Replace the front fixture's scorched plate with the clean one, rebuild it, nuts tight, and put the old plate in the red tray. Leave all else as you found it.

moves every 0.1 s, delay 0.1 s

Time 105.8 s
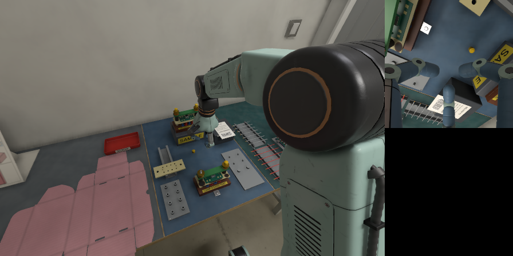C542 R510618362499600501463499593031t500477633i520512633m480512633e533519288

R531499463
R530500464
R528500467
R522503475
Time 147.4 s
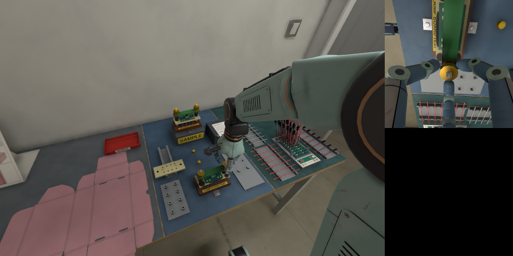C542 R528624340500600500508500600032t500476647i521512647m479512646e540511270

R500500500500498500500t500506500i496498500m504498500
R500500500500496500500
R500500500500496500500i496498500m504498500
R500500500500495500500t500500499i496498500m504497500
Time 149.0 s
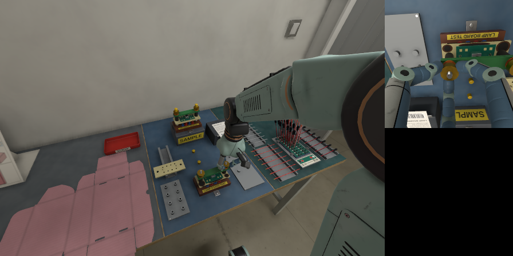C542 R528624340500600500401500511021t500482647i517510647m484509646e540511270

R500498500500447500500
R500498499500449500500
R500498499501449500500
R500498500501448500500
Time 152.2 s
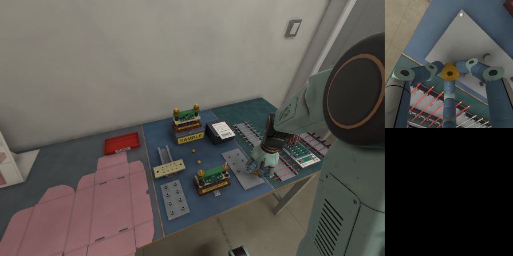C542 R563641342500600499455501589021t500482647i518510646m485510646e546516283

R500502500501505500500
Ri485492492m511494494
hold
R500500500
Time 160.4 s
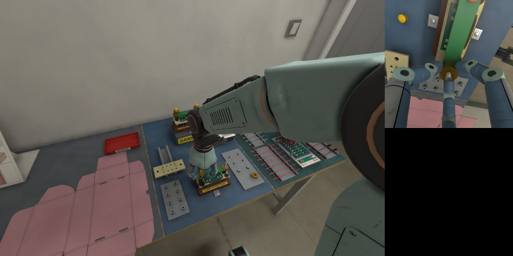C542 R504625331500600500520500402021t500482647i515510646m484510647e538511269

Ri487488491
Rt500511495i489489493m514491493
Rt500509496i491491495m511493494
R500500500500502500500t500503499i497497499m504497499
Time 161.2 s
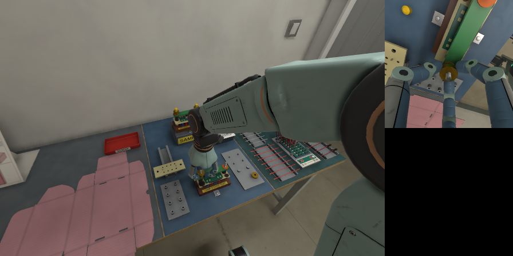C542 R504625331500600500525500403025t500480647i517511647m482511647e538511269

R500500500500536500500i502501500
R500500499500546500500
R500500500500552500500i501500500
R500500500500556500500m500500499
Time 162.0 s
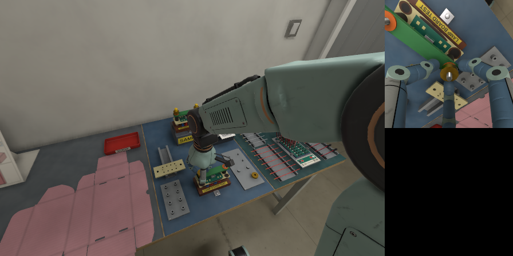C542 R504625331500600501411500454032t500476647i521513647m479512647e538511269

R500500500500557500500
R500500500500557500500
R500500500500557501500
R500500500500556501500
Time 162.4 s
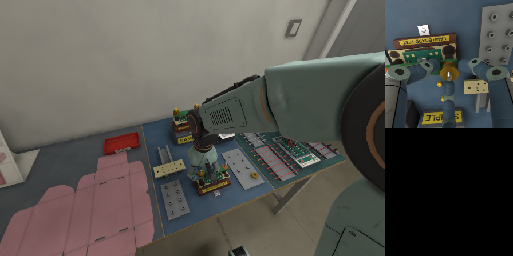C542 R504625331501600500406500535032t500476647i521513647m479512646e538511269

R500500500500556500500
R500500500499556500500
R500500500499556501500
R500500500500557501500
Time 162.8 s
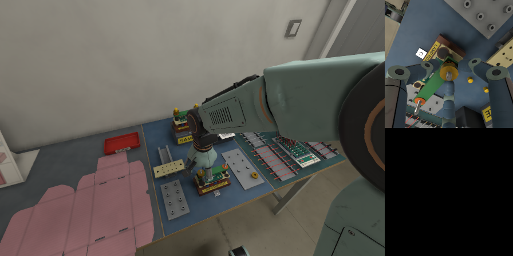C542 R504625331501600500463500593032t500476647i521513647m479512646e538511269

R500500500500556500500
R500500500500555500500
R500500500500557500500
R500500500500556500500
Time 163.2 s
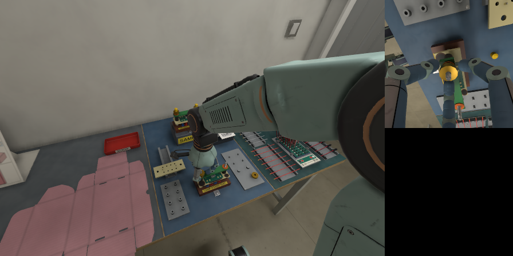C542 R504625331500600500546500589032t500476647i521513647m479512646e538511269

R500500500500557501500
R500500500500556501500
R500500500500556500500
R500500500500556500500
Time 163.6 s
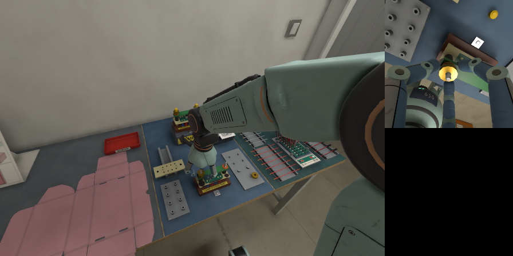C542 R504625331500600500597500526032t500476647i521513647m479512646e538511269

R500500500500557500500
R500500500500557501500
R500500500500553501500
R500500500500533500500
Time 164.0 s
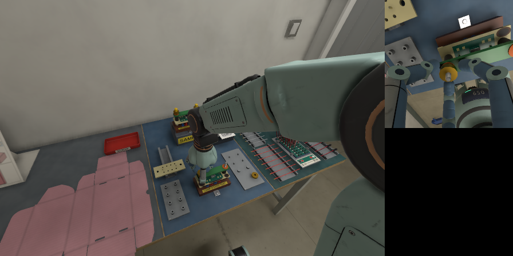C542 R504625331500600500584500446032t500476647i521513647m479512646e538511269

R500500500500512500500
hold
hold
R500500500500498500500t500506500i496497500m504497500
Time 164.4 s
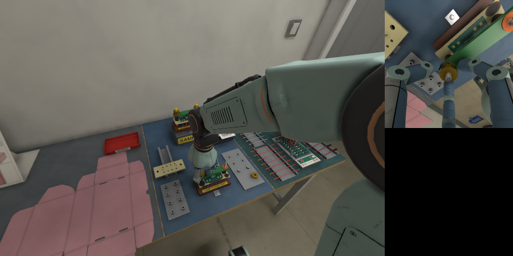C542 R504625331499600500564501423032t500476647i521513647m479512646e538511269

R500500500500496500500
R500500500500496500500t500506500i496497500
R500500500500496500500t500501499i495497500m502499500
R500500500500492500500i495497500m500500499
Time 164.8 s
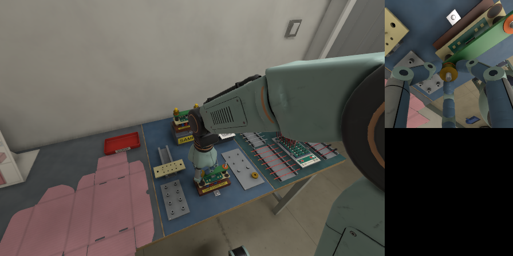C542 R504625331499600500567501426025t500480648i517510647m482510647e538511269

R500500500500486499500t500504499i498499499m502499499
R500500500500476499500t500508497i494496496m508496496
R500500500500465500500t500511496i491494494m512494495
R500500499500455500500i491493495m512495495
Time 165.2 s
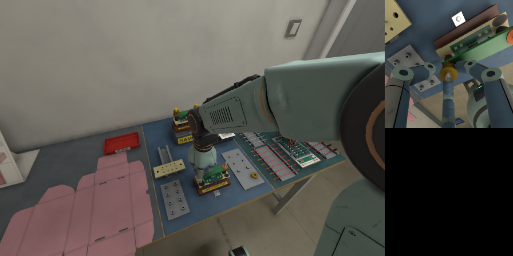C542 R504625331500600500582500443024t500480647i516510647m481510647e538511269

R501500499500448500500
R501500500500445500500t500510496i490492495m512495495
R501500500500443500500t500512495i489492493m513495494
R501500500500443499500t500513495i487491493m515494494
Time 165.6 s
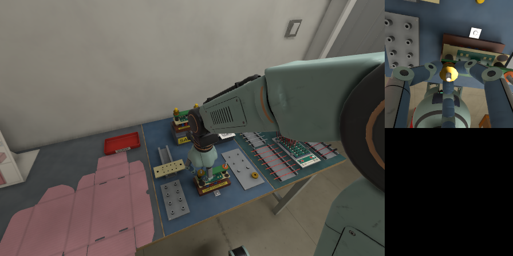C542 R504625331500600500599500512022t500481647i516510646m483509646e538511269

R501500500500445499500
R501500500500444500500
R501500500500444500500
R501500500500444500500
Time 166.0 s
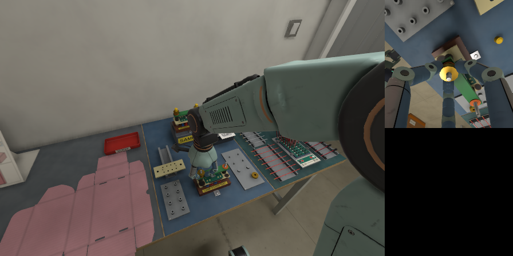C542 R504625331500600500557500582021t500481647i516509647m483509646e538511269

R500500501501444500500
R500500501501444500500
R500500501500444499500
R500500501500443499500
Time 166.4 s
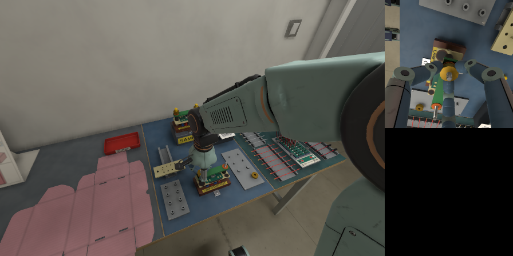C542 R504625331500600500478500597021t500482647i516509647m484509647e538511269

R500500500500443500500
R500500500501443500500
R500500501501445500500
R500500500500443499500
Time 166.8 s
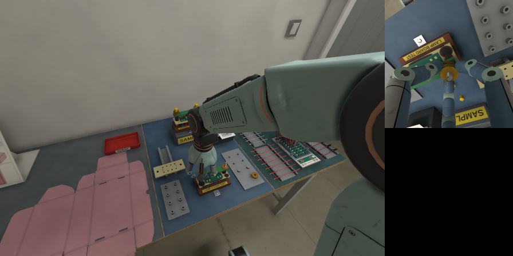C542 R504625331500600500418500557021t500482647i516510647m484509647e538511269

R500500500500443499500
R500500500500444500500
R500500500500444500500
R500500500500443500500i486490492m514493493
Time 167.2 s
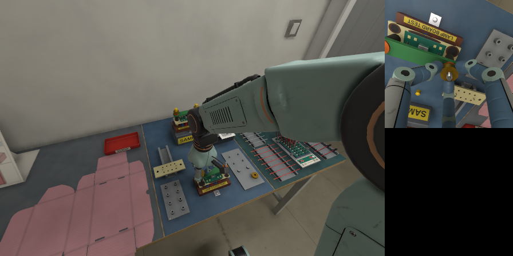C542 R504625331500600500405500468021t500482647i516510647m483509647e538511269

R500500500500443500500
R500500500501444500500
R500500500501445500500
R500500500500443499500
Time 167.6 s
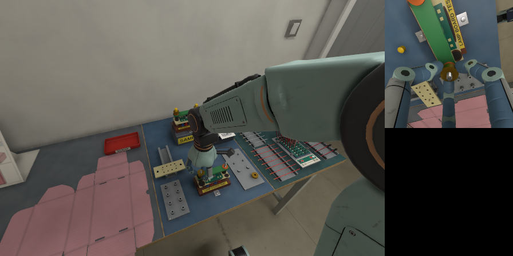C542 R504625331500600500460500408021t500482647i516510647m483509647e538511269

R500500500500448499500
R501500500500468500500
R501500500500487500500
hold
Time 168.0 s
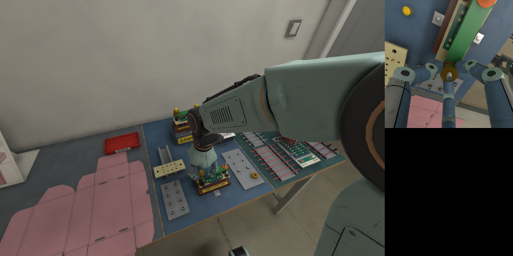C542 R504625331500600500529500404021t500482647i516510647m483509647e538511269

Rt500511495m515494492
Rt500509496i490492494m512496494
R501500500500502500500t500503499i497497499m504498499
R501500500500505500500t500499500i501501500m499500500
R501500499500508500500t500497500i503502500m497501500
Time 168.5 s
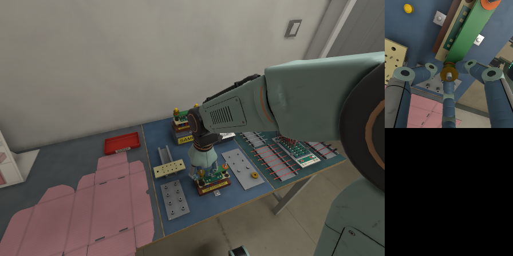C542 R504625331500600500531500405022t500482647i516510647m483510647e538511269

R500500500500513500500t500495500i504503500m496502500
R500500500500524500500t500495499i505503500m496503500
R500500500500536500500i503501500m498502500
R500500500500546500500t500499500
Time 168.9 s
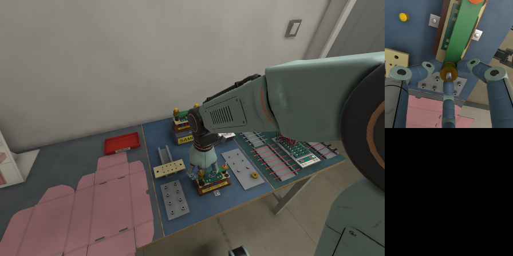C542 R504624331500600500509500400031t500477647i520512647m479511647e538511269

R500500500500553501500
R500500500500556501500t500501500m501500500
R500500500500555500500
R499500500500556500500
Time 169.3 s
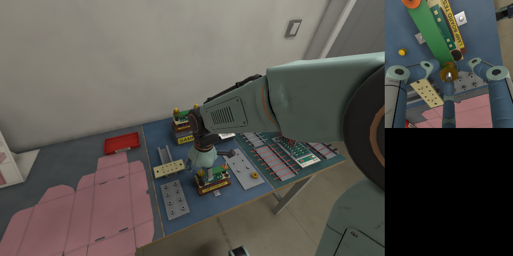C542 R504625331500600500438500421033t500475647i521512647m478513647e538511268

R499500500500557500500
R500500500499556500500
R500500500499556501500
R500500500500556501500
